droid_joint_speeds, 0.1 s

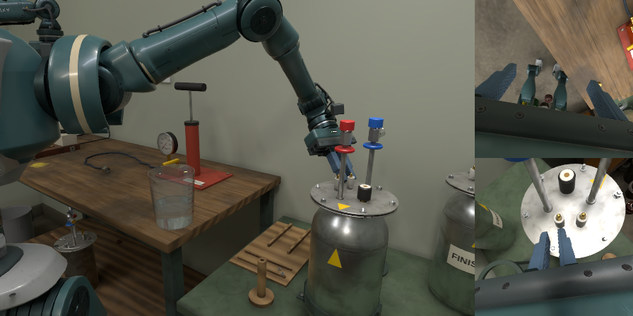R joints -2 119 -57 80 104 -75 -45, 84 -731 983, -65 -21 -73, -32 95 1, 14. L joints 118 12 -97 72 -63 98 -120, 484 27 1175, 0 0 -100, 0 -100 0, 110. Torso joints 414. Base. Camera -553 -408 1231, 95 -11 -29, -11 -99 0

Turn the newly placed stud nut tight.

[-0.08, -0.11, 0.18, -0.20, -0.04, -0.12, -0.06, 0.87, 0.00, 0.01, 0.00, 0.01, 0.00, 0.00, 0.00, 0.00, 0.000, 0.000, 0.000, 0.00]
